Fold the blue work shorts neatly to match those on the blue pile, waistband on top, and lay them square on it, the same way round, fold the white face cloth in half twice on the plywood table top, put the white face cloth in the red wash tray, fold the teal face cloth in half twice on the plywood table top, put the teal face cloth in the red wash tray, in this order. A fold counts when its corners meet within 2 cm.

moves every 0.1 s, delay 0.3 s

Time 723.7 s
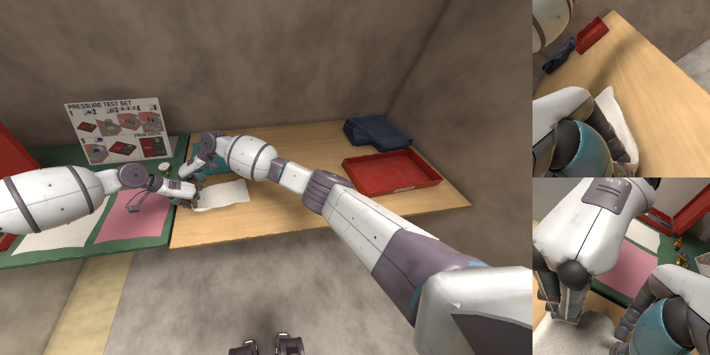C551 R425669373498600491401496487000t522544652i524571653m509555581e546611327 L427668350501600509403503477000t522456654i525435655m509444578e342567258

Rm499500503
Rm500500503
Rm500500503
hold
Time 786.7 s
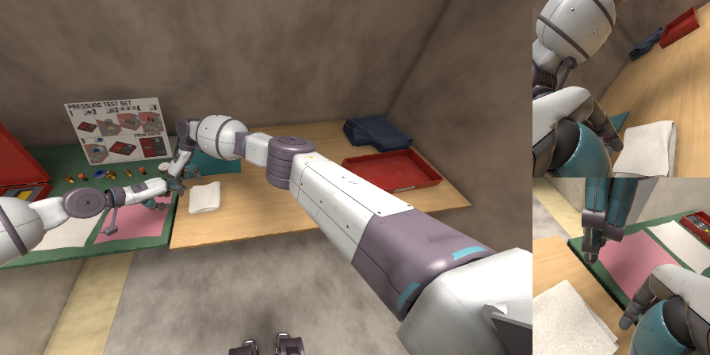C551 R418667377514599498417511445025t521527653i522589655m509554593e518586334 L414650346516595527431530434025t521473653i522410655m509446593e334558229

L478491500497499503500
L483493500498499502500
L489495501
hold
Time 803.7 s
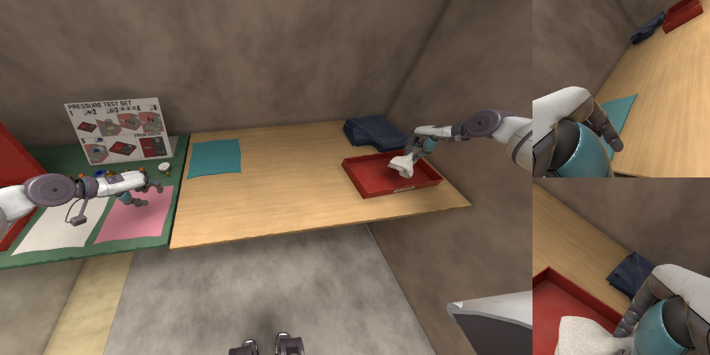C551 R661638396500600501476499597003t513538653i525568654m509556578e672553261 L398644345508597521432521430025t521473653i522410655m509446593e332552222

R526520506
R514525504
R506525503
R502521503
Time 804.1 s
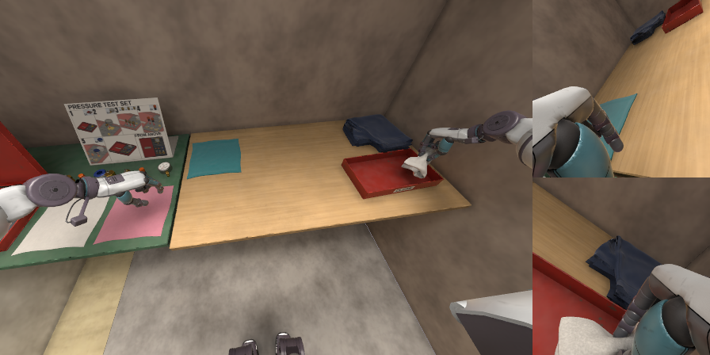C551 R679643399499600502479498598003t513538652i525568654m509556578e670556266 L398644345508597521432521430025t521473653i522410655m509446593e332552222

R501513502
R500505500
hold
hold
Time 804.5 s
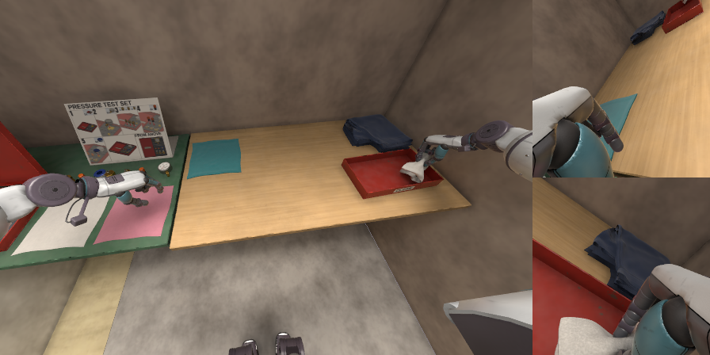C551 R682653400500600501479498598003t513538652i525568654m509556578e668561270 L398644345508597521432521430025t521473653i522410655m509446593e332552222

hold
hold
hold
hold
hold
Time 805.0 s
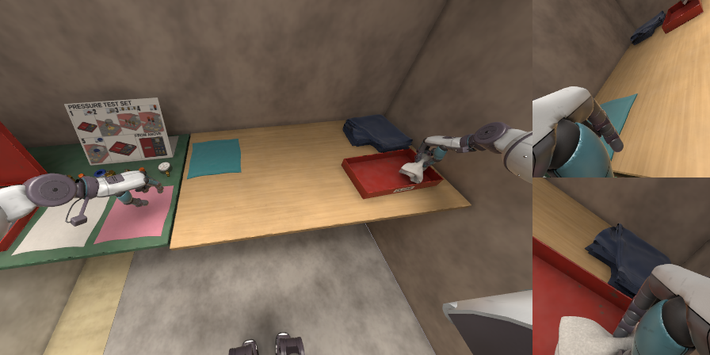C551 R682653400500600502480498598003t513538652i525568654m509556578e668562271 L398644345508597521432521430025t521473653i522410655m509446593e332552222

R499502500
R499504500
R498507501
R498509502
R498510504
R498510504e497503507
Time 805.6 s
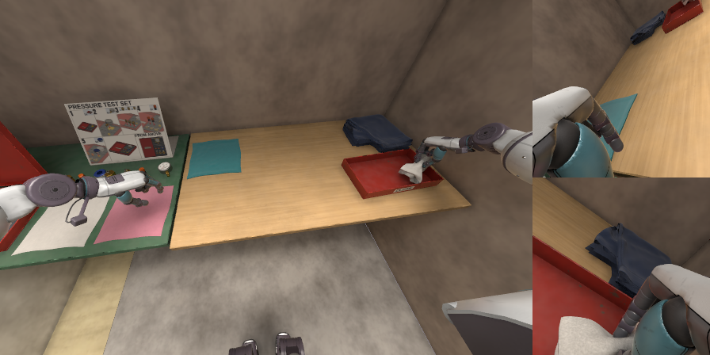C551 R682654400500600502479498598003t513538652i525568654m509556578e667562271 L398644345508597521432521430025t521473653i522410655m509446593e332552222

R498510505e497503507
R497510506e496505508
R497510508
R498507510501501500500
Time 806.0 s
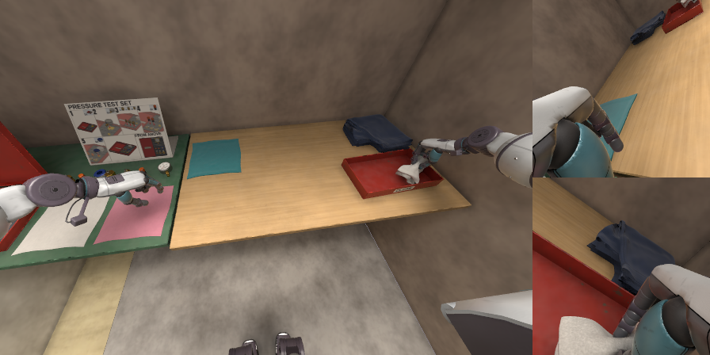C551 R681658401500600501480499598003t513538652i525568654m509556578e666564273 L398644345508597521432521430025t521473653i522410655m509446593e332552222

R497509509
R497509510
R498508510
R498508509
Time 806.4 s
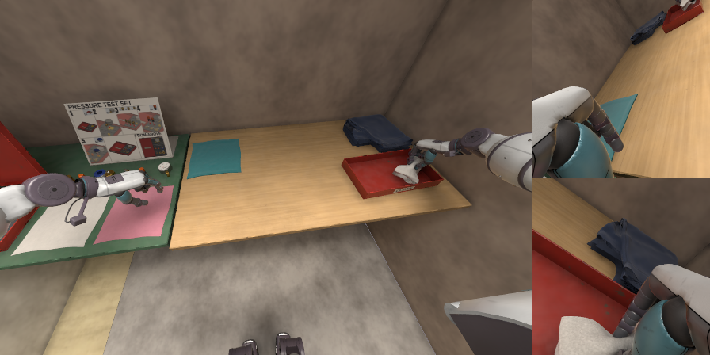C551 R680662404500600502480498598003t513538652i525568654m509556578e664567277 L398644345508597521432521430025t521473653i522410655m509446593e332552222

R499508505
R500508501
R500508498
R501506498
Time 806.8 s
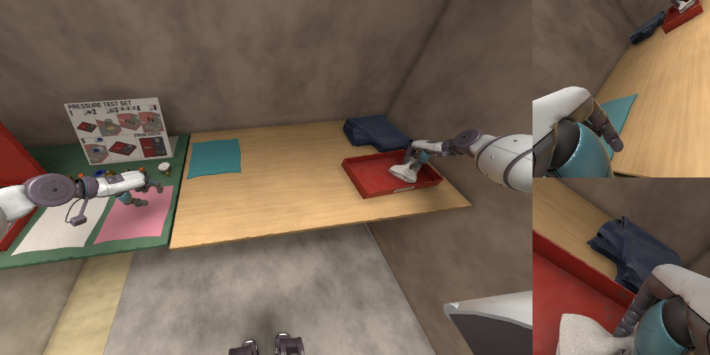C551 R679666408500600502480498598003t513538652i525568654m509556578e661570281 L398644345508597521432521430025t521473653i522410655m509446593e332552221

R501503499
hold
hold
Rt509513498i501491497m500500501
